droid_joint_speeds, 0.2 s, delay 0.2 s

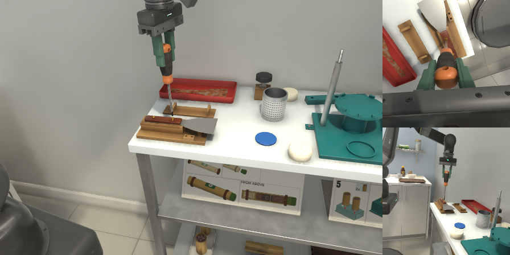R joints 6 27 81 0 71 94, 531 -113 226, 0 0 -100, -99 16 0, 31. Torso joints 489. Base. Camera -61 -446 492, 74 34 -58, 39 -92 -5

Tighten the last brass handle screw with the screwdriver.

[0.01, -0.01, 0.02, 0.01, -0.01, -2.20, 0.81, 0.000, 0.000, 0.000, 0.00]
